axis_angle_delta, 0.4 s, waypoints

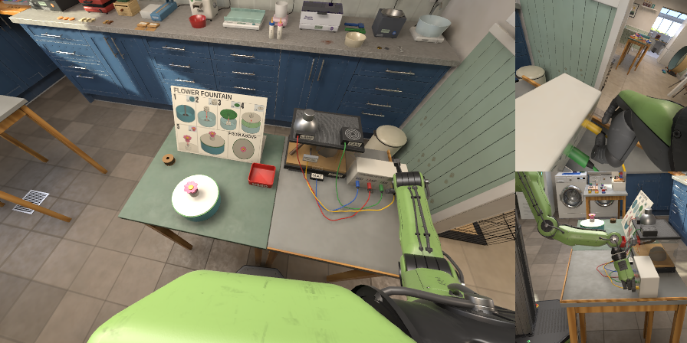R 513 -522 42, 26 7 -96, 0 -100 -7, 11, tips 17 29 105, 17 66 107, 7 44 69, -10 41 62. Base. Camera 120 6 743, 54 5 -84, 10 -100 0

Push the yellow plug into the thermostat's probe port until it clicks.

position: -5.9 0.4 3.9; rotation: -0.94 0.04 0.33 7.0; gripper: 2.9; thumb: -0.1 -1.3 0.3; index: -0.1 1.1 0.0; middle: 0.0 -0.1 0.4; ring: 0.0 -0.1 0.3
base: 0.0 0.0 -0.1
